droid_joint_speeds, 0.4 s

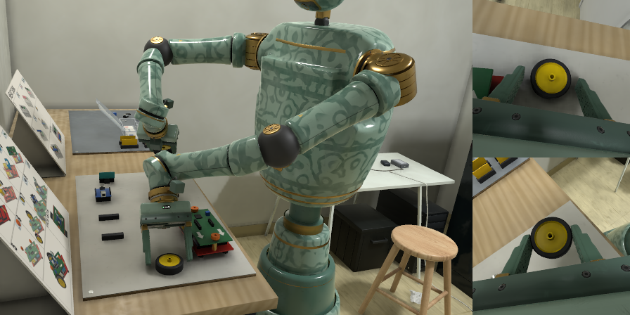R joints 90 40 -114 104 145 -139 69, 336 -308 972, -46 -54 -70, -77 64 0, 59. L joints 67 -5 -96 49 82 -126 -3, 530 112 880, 23 67 -71, 95 -33 -1, 78. Torso joints 398. Base. Camera 930 840 1410, -57 -75 -33, -81 58 9

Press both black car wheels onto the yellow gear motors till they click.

[0.00, 0.00, 0.00, 0.00, 0.00, 0.00, 0.00, 0.56, -0.01, 0.01, -0.01, -0.01, -0.03, 0.04, -0.03, 0.29, 0.000, 0.000, 0.000, 0.000]
